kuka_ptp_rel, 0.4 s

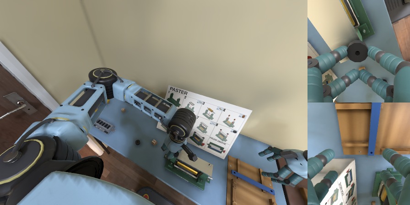R joints 72 73 -81 101 96 -77 -155, 456 -325 141, 0 24 -97, -100 0 0, 66, tips 19 -41 131, 19 41 131, -19 41 131, -19 -41 131. L joints 89 31 -99 125 -97 83 -112, 325 50 150, 1 1 -100, -89 46 0, 22, tips 19 17 131, 19 -21 131, -19 -6 127, -19 6 127. Torso joints 715. Base. Camera 125 37 637, 62 34 -71, 48 -88 0

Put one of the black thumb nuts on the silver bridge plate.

R: PTP_REL {A1 0.11, A2 0.02, A3 0.06, A4 0.06, A5 0.04, A6 -0.16, A7 0.07}
R: GRIP(66.5)
L: PTP_REL {A1 1.87, A2 -2.48, A3 -1.07, A4 -2.34, A5 1.19, A6 -1.43, A7 -37.63}
L: GRIP(7.0)
L: SET_thumb({thumb_x 0.1, thumb_y 2.2, thumb_z 1.2})
L: SET_index({index_x 1.0, index_y -3.0, index_z 2.1})
L: SET_middle({middle_x 0.0, middle_y -1.8, middle_z 1.1})
L: SET_ring({ring_x 0.0, ring_y 2.0, ring_z 1.3})
SET_torso({t1 -1.1})
